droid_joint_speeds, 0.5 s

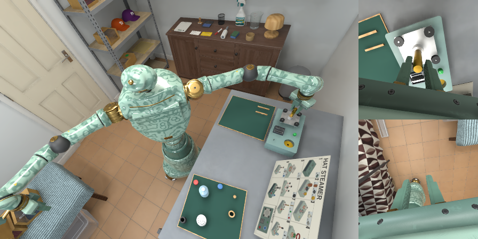R joints 114 63 -95 41 -140 130 -35, 461 -645 278, 0 -1 -100, -57 -82 0, 32. L joints 64 96 -63 50 129 -108 -82, 237 781 176, 0 0 -100, 95 31 0, 25. Torso joints 371. Base. Camera 721 163 1072, -58 -5 -81, 18 96 -19

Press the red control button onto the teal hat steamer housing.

[0.00, 0.00, 0.00, 0.00, 0.00, 0.00, 0.00, 0.71, 0.06, -0.01, 0.21, -0.01, -0.03, -0.28, 0.15, 0.77, 0.000, 0.000, 0.000, 0.000]
